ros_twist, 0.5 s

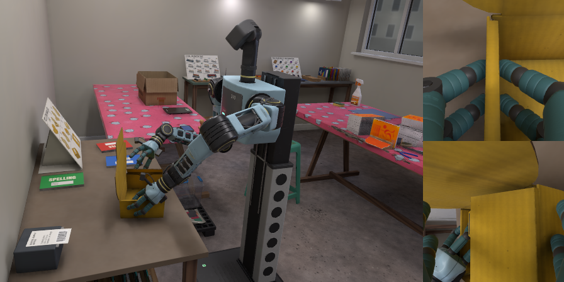R 493 -91 119, 68 57 -46, -13 -53 -84, 112, tips 18 -64 132, 19 64 132, -19 66 131, -19 -64 132. L 538 121 39, 74 -15 -66, -24 -97 -4, 3, tips 19 9 130, 19 -10 130, -19 -8 130, -19 10 130. Base. Camera 703 1252 729, -36 -87 -34, -93 36 6

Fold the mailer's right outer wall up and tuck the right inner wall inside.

right_twist: {linear: {x: -0.003, y: -0.007, z: -0.011}, angular: {x: 0.00, y: 0.00, z: 0.00}}
right_gripper: {position: 0.097}
right_thumb: {thumb_x: 0.000, thumb_y: 0.002, thumb_z: 0.001}
right_index: {index_x: 0.000, index_y: -0.002, index_z: 0.001}
right_middle: {middle_x: 0.000, middle_y: 0.000, middle_z: 0.000}
right_ring: {ring_x: 0.000, ring_y: 0.002, ring_z: 0.001}
left_twist: {linear: {x: 0.000, y: 0.000, z: 0.000}, angular: {x: 0.00, y: 0.00, z: 0.00}}
left_gripper: {position: 0.000}
left_thumb: {thumb_x: 0.000, thumb_y: 0.000, thumb_z: 0.000}
left_index: {index_x: 0.000, index_y: 0.000, index_z: 0.000}
left_middle: {middle_x: 0.000, middle_y: 0.000, middle_z: 0.000}
left_ring: {ring_x: 0.000, ring_y: 0.000, ring_z: 0.000}
cmd_vel: {linear: {x: 0.000, y: 0.000}, angular: {z: 0.000}}
